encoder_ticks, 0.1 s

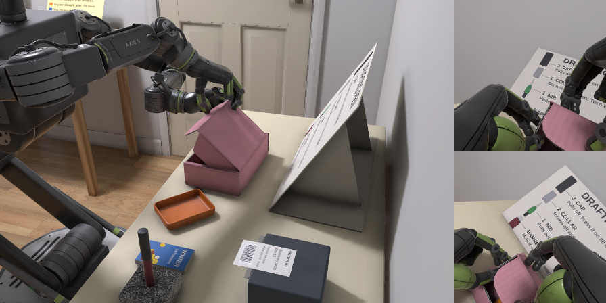R joints 103 18 -93 96 65 -63 59, 535 52 142, 12 5 -99, 88 45 13, 51, tips 15 14 125, 23 80 126, 6 79 125, -10 41 66, -21 39 60. L joints 52 40 -77 122 -28 -83 144, 543 105 92, 82 -45 -35, -56 -73 -39, 4, tips 17 -32 125, 26 -55 127, 6 -48 124, -10 -43 56, -22 -42 51. Torso joints 254. Base. Camera 858 -855 561, -28 82 -49, 95 31 -2
3216,2258,990,3136,2788,1328,2717,51,15,14,125,23,80,126,6,79,125,-10,41,66,-21,39,60,2636,2499,1168,3437,1726,1106,3685,4,17,-32,125,26,-55,127,6,-48,124,-10,-43,56,-22,-42,51,254,0,0,2048

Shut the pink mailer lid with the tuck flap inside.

3215,2258,990,3136,2787,1329,2718,50,15,14,125,24,79,126,6,79,125,-10,41,65,-21,39,59,2636,2504,1168,3439,1727,1112,3685,4,17,-32,125,26,-57,127,6,-49,124,-10,-43,56,-21,-42,50,254,0,0,2048
